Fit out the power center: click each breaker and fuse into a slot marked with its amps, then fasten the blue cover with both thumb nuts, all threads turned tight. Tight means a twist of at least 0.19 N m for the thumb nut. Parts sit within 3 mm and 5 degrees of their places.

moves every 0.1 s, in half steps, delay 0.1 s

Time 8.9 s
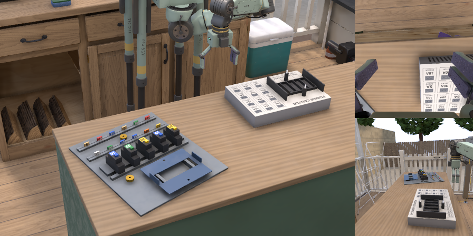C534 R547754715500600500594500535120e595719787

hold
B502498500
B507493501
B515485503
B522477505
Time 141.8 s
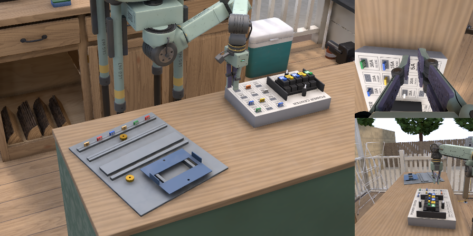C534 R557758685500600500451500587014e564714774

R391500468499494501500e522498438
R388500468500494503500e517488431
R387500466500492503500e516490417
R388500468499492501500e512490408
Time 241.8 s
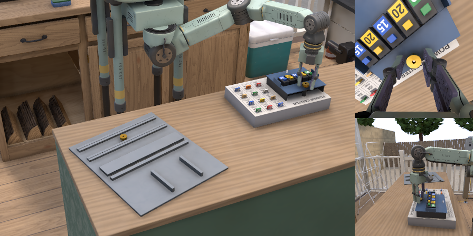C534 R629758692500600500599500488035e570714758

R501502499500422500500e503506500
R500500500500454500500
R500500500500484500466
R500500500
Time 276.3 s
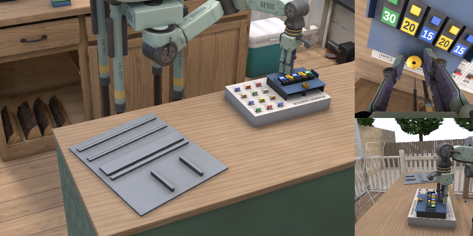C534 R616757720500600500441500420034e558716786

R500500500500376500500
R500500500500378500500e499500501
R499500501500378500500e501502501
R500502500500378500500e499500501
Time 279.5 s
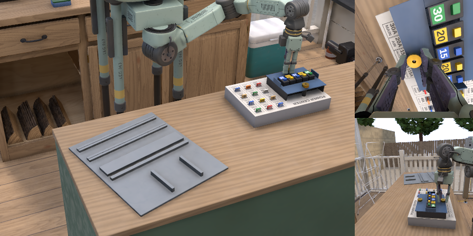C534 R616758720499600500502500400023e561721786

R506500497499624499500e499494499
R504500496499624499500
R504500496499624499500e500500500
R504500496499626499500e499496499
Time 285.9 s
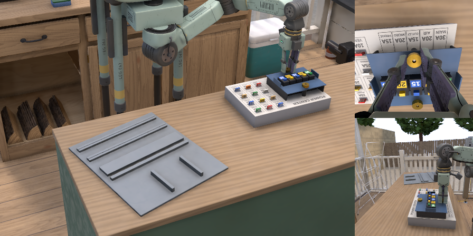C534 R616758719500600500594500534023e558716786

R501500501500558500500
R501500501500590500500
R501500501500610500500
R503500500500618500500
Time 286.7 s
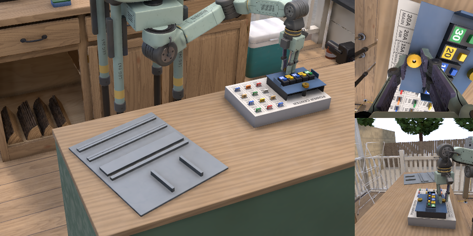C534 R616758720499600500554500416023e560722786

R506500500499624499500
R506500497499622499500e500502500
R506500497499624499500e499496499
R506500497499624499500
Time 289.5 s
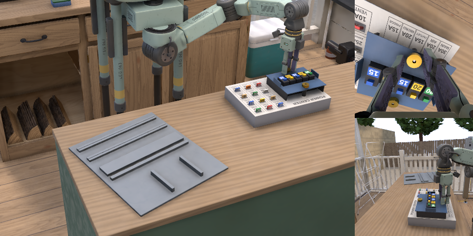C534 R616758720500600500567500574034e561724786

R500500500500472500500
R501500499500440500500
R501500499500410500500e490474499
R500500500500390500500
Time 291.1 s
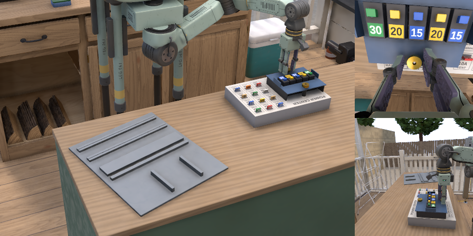C534 R617758720500600500417500444034e558716786

R500500500500378500500e501502501
R499500501500378500500
R499500501500380500500e501506501
R500500500500380500500
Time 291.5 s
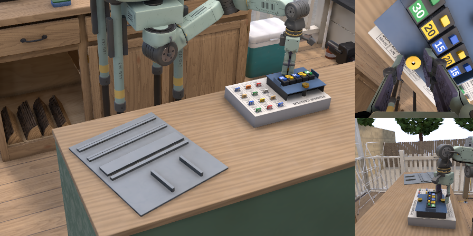C534 R617758720500600500491500400034e558716786

R500502497500378500500e503504500
R500498500500378500500e501502501
R500500500500378500500e500498500
R499500501500380500500e501506501
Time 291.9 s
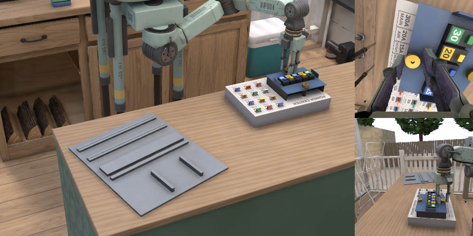C534 R616758720500600499570500429034e558716786

R499500499500376500500
R500502500500380500500e499496499
R500500500500398500500e499496499
R500500500500422500500e503504500
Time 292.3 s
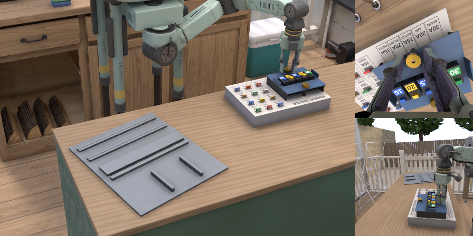C534 R616758720500600500600500507034e558715786

R500498500500454500500
R500500500500482500466
hold
hold
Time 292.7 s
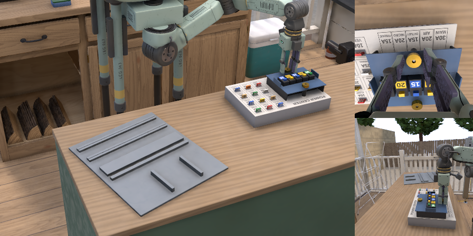C534 R616758720500600500594500535033e558716786

hold
hold
hold
hold
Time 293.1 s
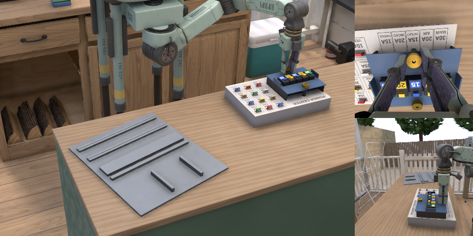C534 R616758720500600500594500535024e558716786

hold
R500500500500504500500
R500498500500530500500
R500498500500560500500
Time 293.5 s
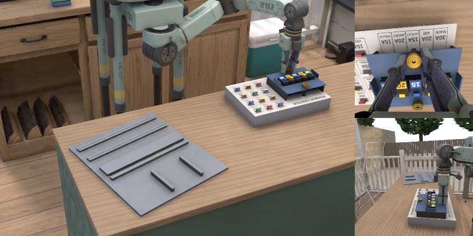C534 R616758720500600500595500532023e558716786

R500498500500590500500
R500498500500610500500
R503498500500620500500
R503498500500624500500e504510498
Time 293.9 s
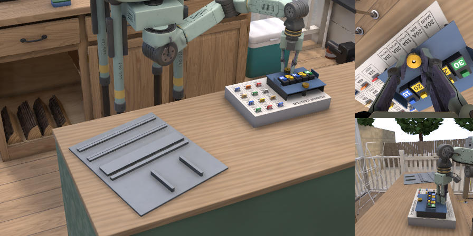C534 R616758720500600500594500466023e560720787

R503500500500622500500
R503500500500622500500e504508498
R504500498500624500500e499494499
R504500498500622500500
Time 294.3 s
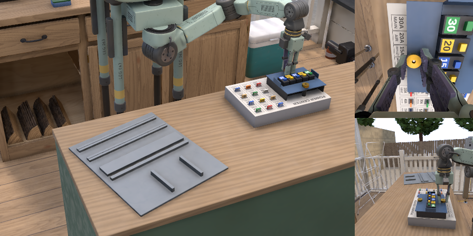C534 R616758720500600500533500406023e561722786

R504500498500620500500e500496497
R504500498499624499500e499492499
R506500497499624499500
R506500497499626499500e501500499
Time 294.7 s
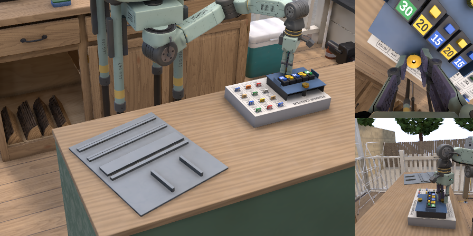C534 R616758720499600500449500414023e560721786

R506500497499622499500e499496499
R504500496499622499500
R504500496499622499500e501500499
R504500496499622499500e500498500
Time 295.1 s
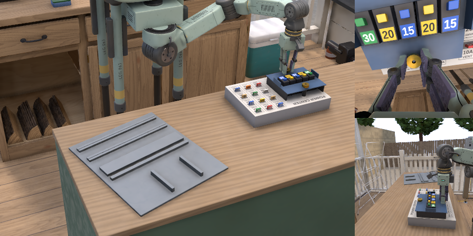C534 R616758720500600501401500484023e561722786

R503500494499624499500
R503500494500624500500e500496497
R503500494500622500500
R501500496499624501500e503502497
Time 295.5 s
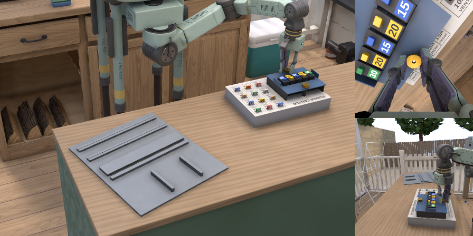C534 R616758720500600501425500566023e561722786

R501500496499622501500e499494499
R501500496500624500500
R501500496500624500500
R500500497500622500500e506514500
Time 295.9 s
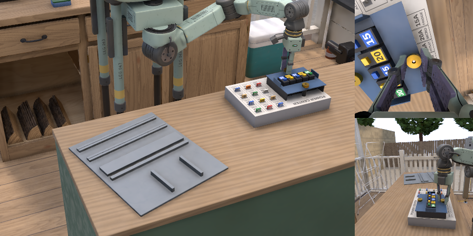C534 R616758720500600501503499600023e561722786

R500500497500604500500e496492502
R500500497500580500500e494486500
R500500497500546500500
R500500497500516500500
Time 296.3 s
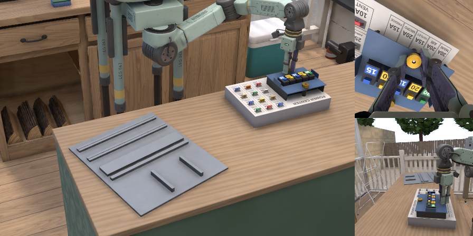C534 R616758720500600500565500576023e561722786

hold
hold
R500500497500500500511
hold
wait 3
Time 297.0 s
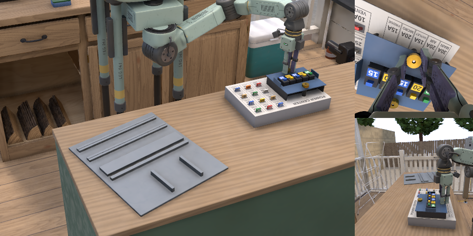C534 R616758720500600500568500574023e561722786

hold
R500500500
hold
R500500500500484500500
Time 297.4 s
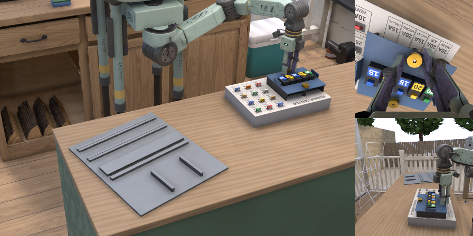C534 R616758719500600500567500574034e561722786

R500500500500456500500
R500500500500424500500
R500500500500398500500
R500500500499384499500
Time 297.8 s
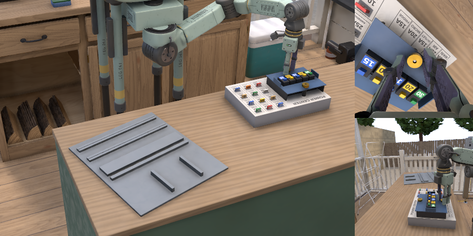C534 R616758719500600501535499594034e560721786

R501500501499378499500
R501498501500380500500e496490499
R501500501499376501500
R500500500500378500500e500500500
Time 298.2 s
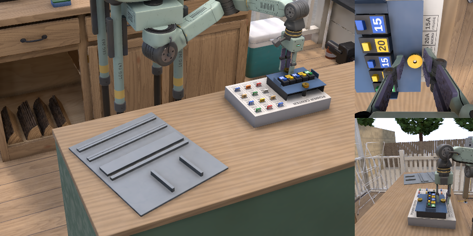C534 R617758719500600500451500587034e559717786

R500498500500378500500e500500500
R500500500500380500500e500498500
R500500500500376500500e501504501
R500500500500380500500
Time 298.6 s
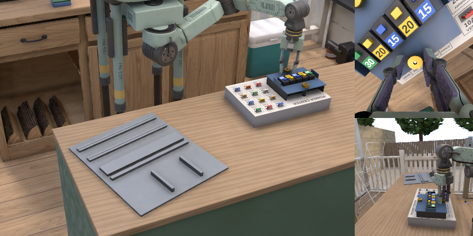C534 R617758720500600500402500518034e558716786

R500500500500378500500e500502500
R500500503500390500500e501504501
R500502500500408500500
R500500500500436500500
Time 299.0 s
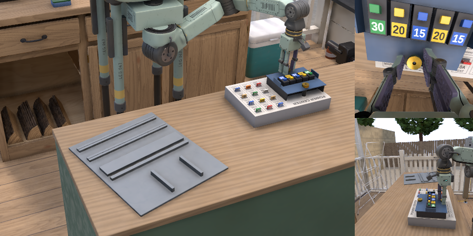C534 R617758720500600500420500440034e559717786

R500498500500470500500
R500500500500492500466
hold
hold
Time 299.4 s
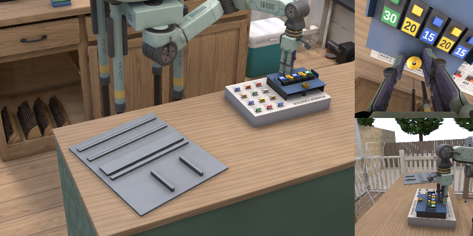C534 R617758720500600500434500425031e558715786

hold
hold
hold
hold
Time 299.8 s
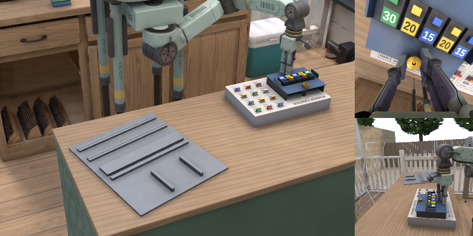C534 R617758720500600500434500425023e558715786

hold
R500500500500516500500
R500500500500544500500
R500500500500576500500
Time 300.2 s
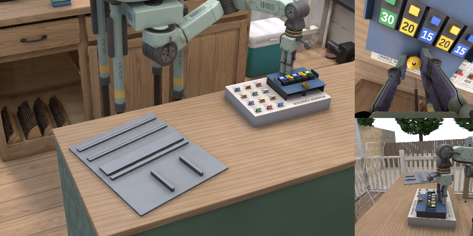C534 R617758720500600500428500430023e558715786

R500500500500600500500
R500500500500614500500
R501500501500622500500
R503500500500620500500e503508500
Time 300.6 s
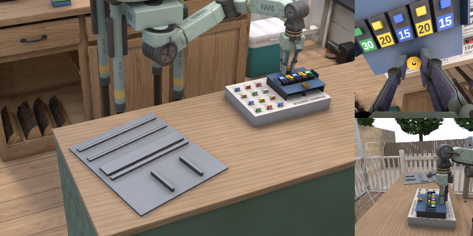C534 R616758719500600500400500496023e560720786

R503500500500624500500e500502500
R504500501500622500500
R504500501500622500500e499496499
R506500500500622500500
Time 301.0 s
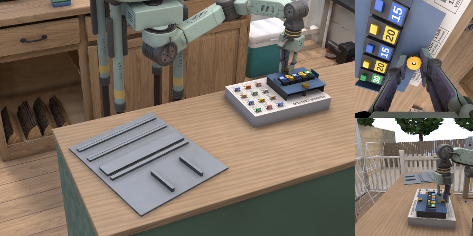C534 R616758720500600500434500575023e561722786

R506500500500620500500e501502499
R507500498499622499500e497492500
R506500497499620499500
R506500497500612497500
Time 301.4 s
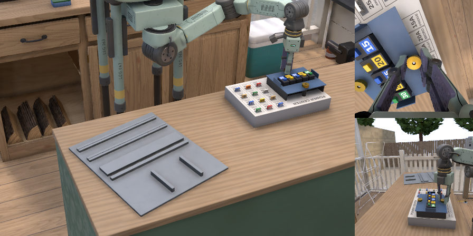C534 R616758720499600500513500599023e561722786

R504500496500596497500
R503500497499568499500
R501498499499534499500
hold
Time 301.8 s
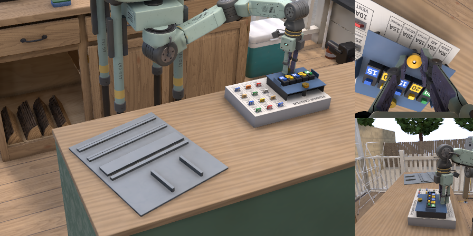C534 R616759720500600500566500575023e562725786

hold
R503498497500500500511
hold
hold
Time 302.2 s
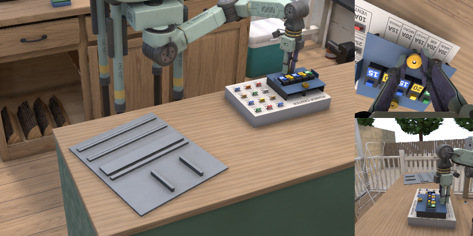C534 R616758720500600500567500574026e562725786

R500500500
R499498501
R499484501
R499468499
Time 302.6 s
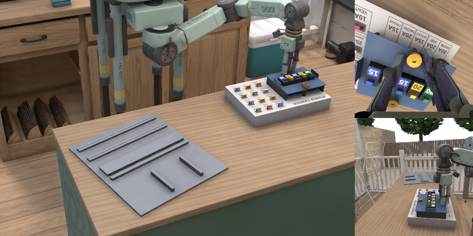C534 R616758720500600500567500574034e562725786

R488450492
R472440483500500500536e490462491
R445448468
R425464458
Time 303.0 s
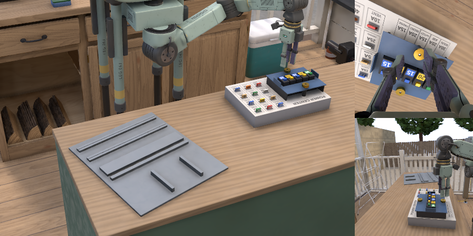C534 R612747717500600500567500574038e561720784

R416482450
R414494448
R417498451
R422500455
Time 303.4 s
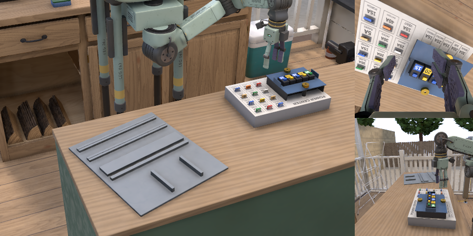C534 R595744706500600500567499574070e560715783

R435502462
R446502470
R462502479
R475502485
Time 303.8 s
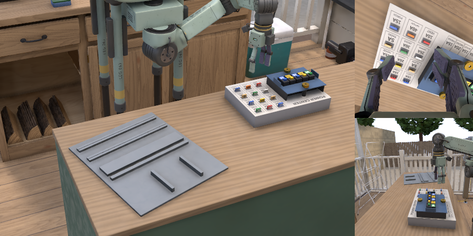C534 R582744699500600500567499574070e560713781

R488502492
R497500497
hold
hold
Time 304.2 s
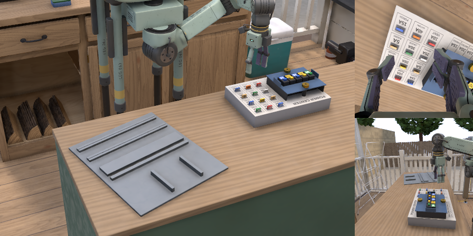C534 R580744698500600500567500574070e560713780

hold
hold
hold
hold
